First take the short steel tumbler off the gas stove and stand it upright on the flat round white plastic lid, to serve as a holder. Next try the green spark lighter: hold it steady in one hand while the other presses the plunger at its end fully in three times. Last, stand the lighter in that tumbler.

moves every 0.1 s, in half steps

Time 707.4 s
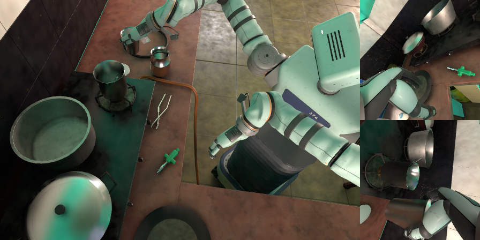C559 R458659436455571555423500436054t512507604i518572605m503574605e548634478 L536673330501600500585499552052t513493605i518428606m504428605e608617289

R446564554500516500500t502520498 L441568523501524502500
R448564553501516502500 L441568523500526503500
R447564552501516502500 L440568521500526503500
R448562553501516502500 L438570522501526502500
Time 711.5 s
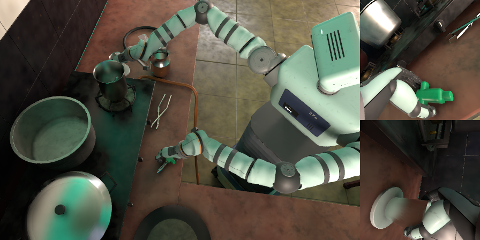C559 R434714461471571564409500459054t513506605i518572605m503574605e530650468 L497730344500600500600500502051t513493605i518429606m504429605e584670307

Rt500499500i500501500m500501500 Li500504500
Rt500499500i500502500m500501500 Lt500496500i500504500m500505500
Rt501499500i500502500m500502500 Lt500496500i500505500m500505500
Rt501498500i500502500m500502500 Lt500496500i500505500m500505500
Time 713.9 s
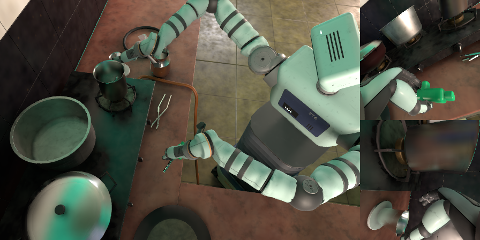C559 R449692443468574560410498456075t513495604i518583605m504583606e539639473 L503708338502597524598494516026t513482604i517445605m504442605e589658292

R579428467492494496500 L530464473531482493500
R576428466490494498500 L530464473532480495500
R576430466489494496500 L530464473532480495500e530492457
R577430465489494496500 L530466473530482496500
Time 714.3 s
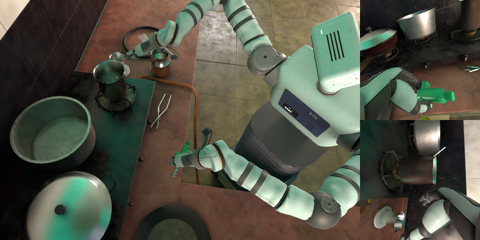C559 R466677436467578553413496451075t513495604i518583605m504583606e550633478 L509700333500589546595485528026t513482604i517445605m504442605e596656281

R576428464490494498500 L530466473530482496500
R576430461490492498500 L530466473531482493500
R577434458489492496500e518500509 L530466473531482493500
R574436452486492496500 L530466473530482496500
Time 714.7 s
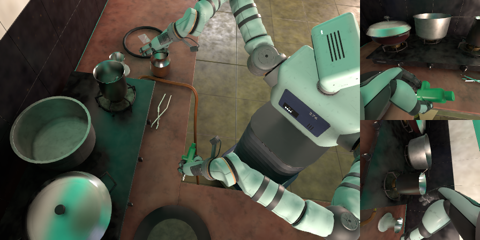C559 R482663426465582545416493447075t513495604i518583605m504583606e558631481 L515692328496575566589473537026t513482604i517445605m504442605e604656272

R572440446485490497500 L530466473530482496500
R571444439485490497500 L531468475532482495500
R569450433483490496500 L531468475532482495500t500481495
R567456427481488495500e458506483 L531466475529482494500
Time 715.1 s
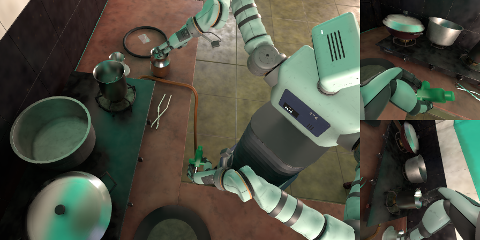C559 R497651413464587532420488442075t513495604i518583605m504583606e558630481 L521685322487558580582461541026t513482604i517445605m504442605e613656264

R564460424481486495500 L531468475529482494500
R561464419481486495500 L529466476530482496500
R556470413478486495500 L531466475532482495500
R551478411476484493500e375548416 L532468476532482495500
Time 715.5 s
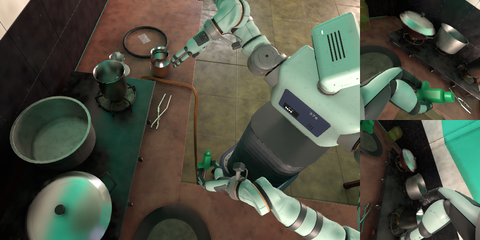C559 R510644395463592515426481436075t513495604i518583605m504583606e542634473 L527678317477539589574447542026t512482604i517445605m504442605e623656259

R549484408476484493500e382546400 L531468477530482496500
R546486405476484496500e411526397 L531468477530482496500
R545488404477484498500e433514402 L532466476532484495500
R544492405476484496500e448512405 L533466478529484494500
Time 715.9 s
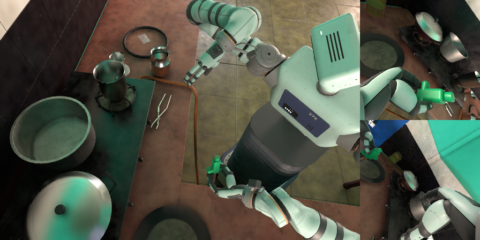C559 R519642373466594495433472431075t513495604i518583605m504583606e521640452 L533670312465518592566435538026t512482604i517445605m504442605e633656254

R539496406476484496500 L530470480527484496500
R536498406476482496500 L524474485523486497500
R536500406476482496500 L517480489517490496500
R535500407476484496500e475534404 L512486493513492497500
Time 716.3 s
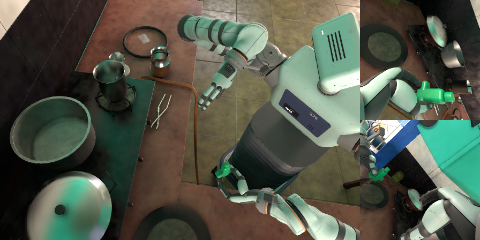C559 R528642351471592475441462429075t513495604i518583605m504583606e513643432 L537665308456504590560427532026t512482604i517445605m504442605e641655252

R534500405476484496500e480546397 L509490495507496499500
R534500405476484496500 L506492498503498500500
R535498407476484496500
R536500408476484496500
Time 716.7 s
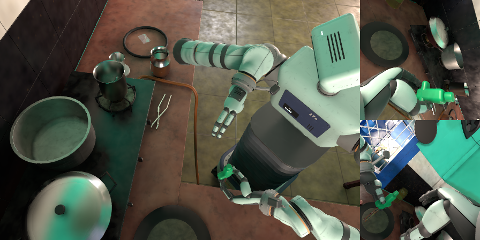C559 R535642329478587456448451430075t513495604i518583605m504583606e511651410 L538663307453500588559425531026t512482604i517445605m504442605e643654252

R533500414476484496500e508566416
R526500424479486496500
R520500442483490498500
R515500462487494500500
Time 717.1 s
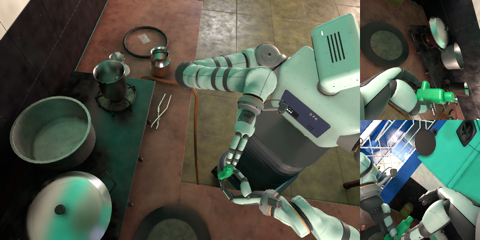C559 R541642311485580442453443433075t513495604i518583605m504583606e513661395 L538664307454500589559425531026t512482604i517445605m504442605e643654252

R509498480492496499500
R505496493
hold
hold
hold
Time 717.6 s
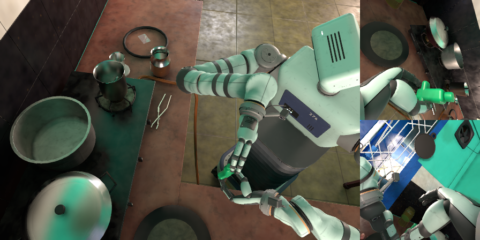C559 R542642308486578439454440434075t513495604i518583605m504583606e514663392 L538663307454500589559425531026t512482604i517445605m504442605e643654252

hold
R499498506 L499498506
hold
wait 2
Rt501501500i500501500
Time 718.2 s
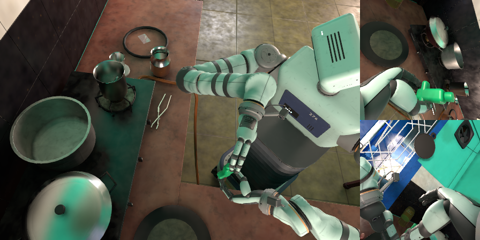C559 R542642308486578439454440434075t513495604i518583605m504583606e514663393 L538664307454500589559425531026t512482604i517445605m504442605e642654252

Rt519512501i501507498m500505500
Rt542535494i502519492m500516498
Rt547557478i503528484m500529492
Rt525569464i503526482m500534485
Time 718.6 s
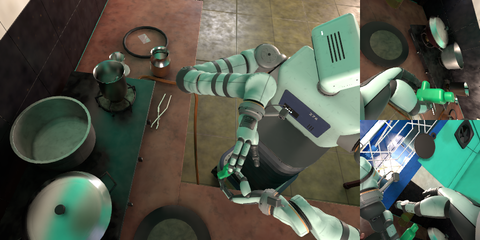C559 R542642308486578439454440434057t562537593i520607594m504606601e514663393 L538664307454500589559425531026t512482604i517445605m504442605e642654252

Rt495560464m500528483
Rm500514490
Rt485516491i501504495m500507493
Rt491506497i501503496m500503497
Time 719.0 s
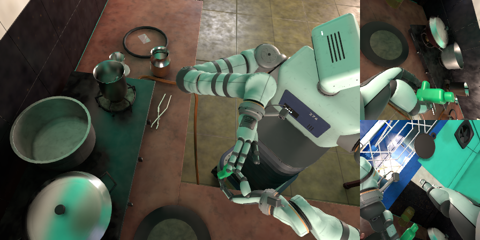C559 R542642308486578439454440434025t551585564i522618584m504628587e514663393 L538664307454500589559425531026t512482604i517445605m504442605e642654252

R501498502i501503497 Lt502476493i501514495m500510496
R497504497 L503496503503500500500t502474492i501516495m500511496
R493516488 L503496503507500499500
R488530476i500500499 L501498502506500498500t502473491i499515495
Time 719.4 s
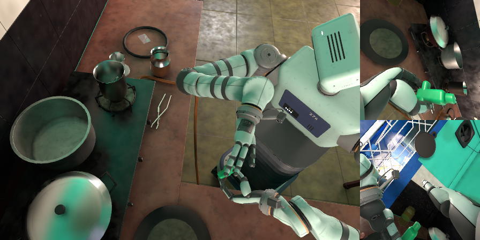C559 R541645306486578439454441434025t547587563i523621581m504629586e514666393 L538663307454498589558424529026t512482604i519445605m504443605e643655252

R485540466500498500500i500501499 L500498503504500499500
R481550461i500500499
R483554467i500499501
R490552482i500499501
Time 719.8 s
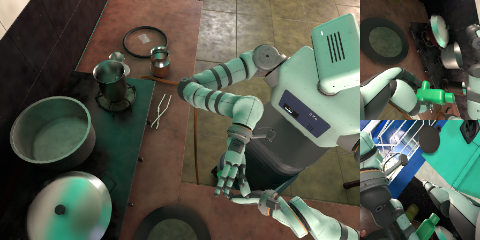C559 R537657298487578439455441433025t547587563i522620581m504629586e515675391 L538664307454497588558423528025t512482604i518445605m504442605e642655252

R498544494
R501536502
R501532502
R501530502
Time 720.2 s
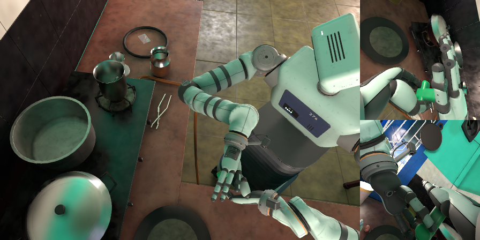C559 R536665298487578439455441433025t547587563i522620581m504629586e516682393 L538664307454497589558423528025t511480604i517443606m504441606e642656252

R501528502 Lt504476492i500517494m500513495
R501526502500500500500t499501500 Li500519493m500515494
R501522502 Lt504478492m500514496
R503518500t499501500
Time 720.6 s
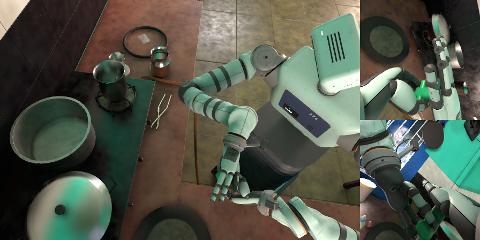C559 R536668298487579441455442432025t548587563i522620581m504629586e516684394 L538665307454497589557423528025t509476603i516439606m503437607e642656252

hold
Rt499500500
Rt499501500
R500510500
R500502500t498501500
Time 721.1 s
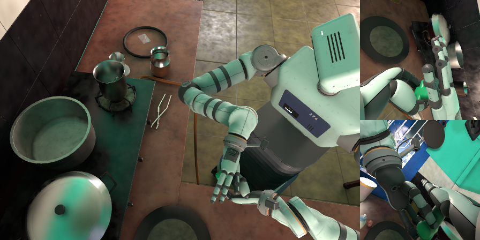C559 R536668298487580441455442432025t549587562i522620581m504629586e516683393 L538665307454497589557423528025t509475603i516439606m503437607e642656252

R501490502t497501500
R501478502t496501500
R501472502
R501474502t499500500
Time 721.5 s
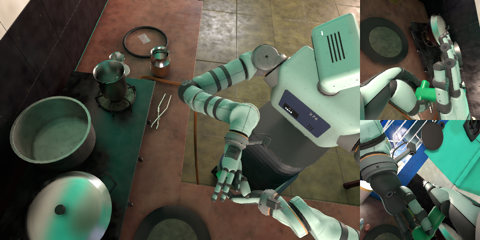C559 R536663298487579440455442432024t545588562i522620581m504629586e516681392 L538663307454497588558423528025t510478603i517442605m503440607e642655252

R501484502t501500500 L501498502i500519494m501513496
R501502502t502500500
R503520503 Li500516495m500510496
R503530503
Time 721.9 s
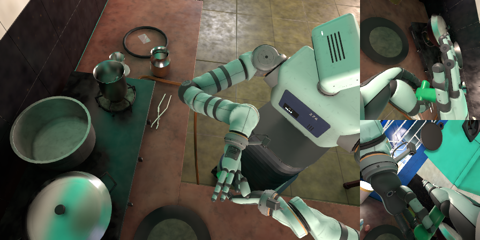C559 R536665298487579440455441433025t547587562i522620581m504629586e516682392 L538664307454497589558423528025t510479603i517442606m504440606e642656252

R501532502 Lt504475491
R501530502t501500500 Lt504476492i500519494m500512496
R501526502 Lt505480493i500522493m500516495
hold
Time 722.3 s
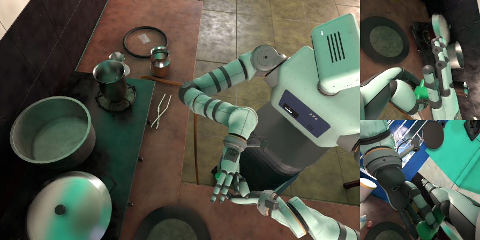C559 R537668298486579441455442432026t549587562i522620581m504629586e517685393 L538665307454497589557423528025t508474602i516438606m503435607e642656252

R500512500t500500501
R500500500t499500501
R501488502
R501476502t498500500
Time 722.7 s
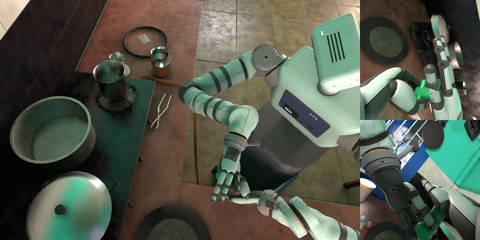C559 R536666298487579441455442432026t549586563i522620581m504629586e517683393 L538664307454497589558423528025t509475603i516440606m503437607e642656252

R501470502
R501472502t498501500 Li501521493m501514495
R501484502
R501504502 Li500517495m500510497
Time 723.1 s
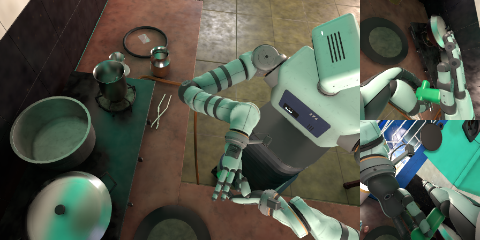C559 R536662297487579440455441433025t547587563i522620581m504629586e516680392 L538663307454497588558423528025t511479604i518443605m504441606e642655252

R501520502
R503530503
R503534503t501500500 Lt504475491
R501530502e502520512
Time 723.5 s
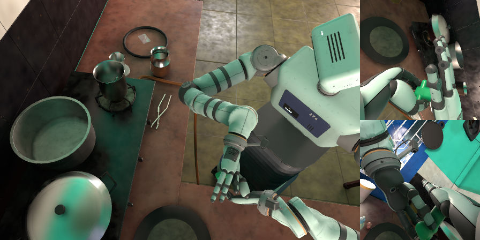C559 R536667298487579440455441433025t548587563i522620581m504629586e517684393 L538665307454497589557423528025t508474602i517439606m503436607e642656252

R500524500t501500500e502516512 Lt506481493i500523492m500516494
hold
R501514502
Rt499501500
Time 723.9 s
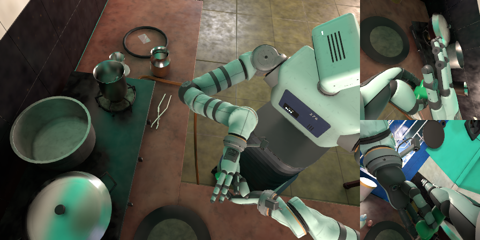C559 R537668298486580441455442432026t549587562i522620581m504629586e517684394 L538665307454497589557423528025t507473602i516438606m503435607e642656252

Rt497501500
R500510500t497501500
R500504500t498501500
R502492499t498501500
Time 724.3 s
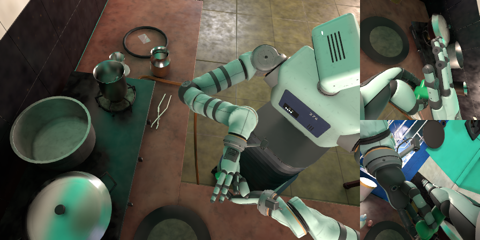C559 R536667298486580441455442432025t548587562i522620581m504629586e517684393 L538665307454497589558423528025t508474602i516438606m503436607e642656252

R502474499t498501500
R501456502
R502442506 Li500521493m501514495
R507432512 Lt504478493i500518495m500511497
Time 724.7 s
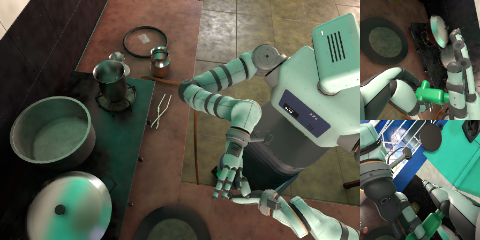C559 R537657298487579440455441433024t546588562i522620581m504629586e516678391 L538663307454497588558423528025t511479603i517443605m504441605e642655252

R516428529
R523434543t501500500
R523446543
R519460536
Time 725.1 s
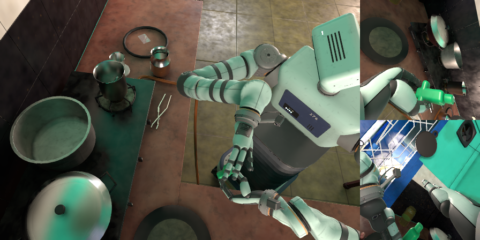C559 R541645306487578439455441433025t547587562i522620581m504629586e515668391 L538663307454497589558423528025t510480604i517444606m503441606e642655252

R513474525
R507484515t499500500
R504492507t500500501
Lt502476492i500516495m501508497
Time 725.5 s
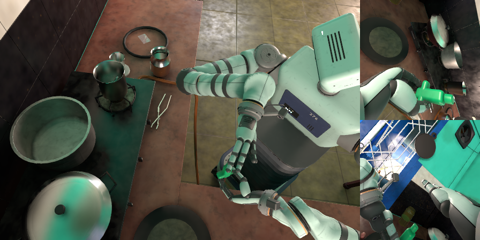C559 R542643309487578439455441433025t547587563i522620581m504629586e514665392 L538664307454497588558423528025t510480604i517444606m503441606e642656252

R503496503t501500500
Rt500500499
Rt500500499
Rt509493504i499495506m500497503
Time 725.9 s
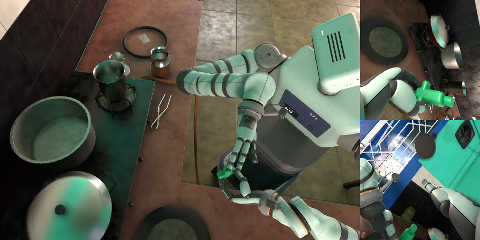C559 R542642309487578439455441433026t549586562i522620582m504629586e514665392 L538664307454497589558423528025t509479603i517444606m504441606e642655252

Rt518472518i497485514m500487510
Rt510446534i496478518m500473517
Rt480428537i497479514m500471514
Rt453431526i498482510m500475509
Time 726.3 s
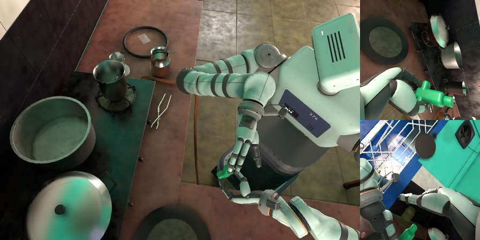C559 R542643309487578439455441433060t552526601i519597601m504600603e514665392 L538664307454497589558423528025t509479603i517444606m504441606e642655252

Rt457456510
Rt475474499
hold
Rt493502499i500496501m500495499
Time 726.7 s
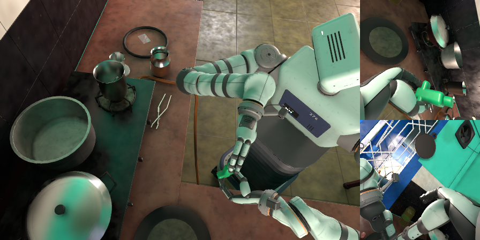C559 R542643309487578439455441433081t517491604i518589604m504590606e514665392 L538664307454497588558423528025t509479603i517444606m504441606e642655252

R501496502502504499500t495511500i500491501m500490499
R500496503505506496500t496513500i500488501m500488500
R500496503509512492500t499512500i500488500m500487500
R497496503511516488500t500511500i500489500m500487500
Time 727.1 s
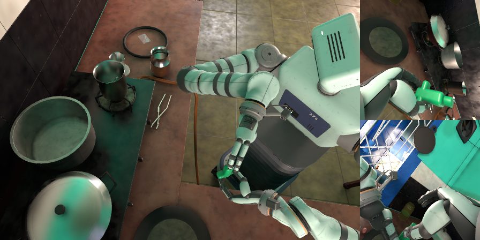C559 R542642309486582444448446434056t513506605i518574605m504575605e514661391 L538664307454497588558423528025t509479603i517444606m504441606e642655252

R496496501516520485500t500507500i500489500m500489500
R494496502519524482500t500505500i500495500m500495500 Lt504475492i500515495
R494494502519526482500t500501500i500500499m499500500
R494494502519526482500t500509499i500496500m500498500
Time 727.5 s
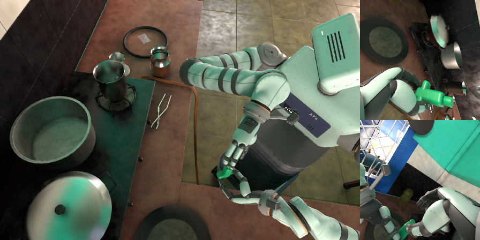C559 R540643309489590458430464439043t513512604i518568605m503568605e516650389 L538664307454497589558423528025t509479603i518444606m504440606e642655252

R493496504519526482500t500499500i500499500m500500501
R493496504519526482500t500508499i500493500m500496500
R494498502519526482500t500497500i500499500m500499500
R494502502519524485500i500501500
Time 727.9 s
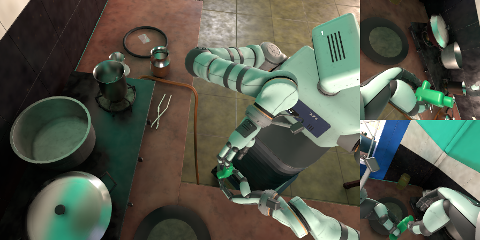C559 R538643309496596474415483451036t513516604i518564605m503566605e520637388 L538664307454497589558423528025t509479603i518444606m505440606e642656252

R493504501519524485500
R494508499517522483500
R497512500513518487500
R497520500508514491500
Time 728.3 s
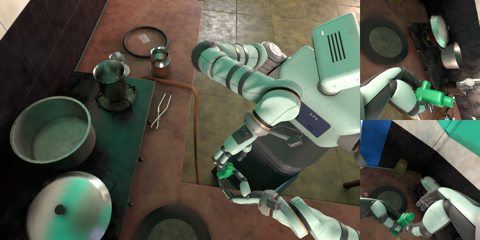C559 R537646309503599485407498464040t513513604i518566605m504566605e524629387 L538664307454497589558423528025t509479603i518444606m505440606e642656252

R500530500
R503536497502502499500e491528489
R503530497e494528487
R503520500e494524492 Lt505475491m499508498
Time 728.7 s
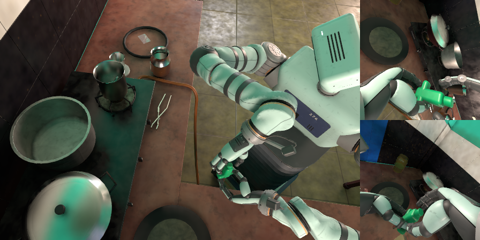C559 R537654308504599487406499466040t513513604i518566605m504566605e524633385 L538664307454497588558423528025t509479603i518444606m505440606e642656252

hold
hold
Rt500501500i500499500m500499500
Rt500505500i500495500m500495500
R501498502
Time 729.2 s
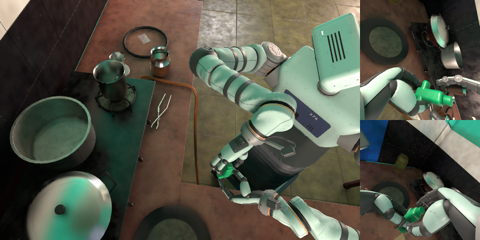C559 R537654308504599487406499465037t513514604i518564605m504564605e523634385 L538664307454497588558423528025t509479603i518443606m504440607e642655252

Rt500504500i500495500m500495500
Rt500504500i500495500m500495500
Ri500495500m500495500
Rt500503500i500495500m500495500
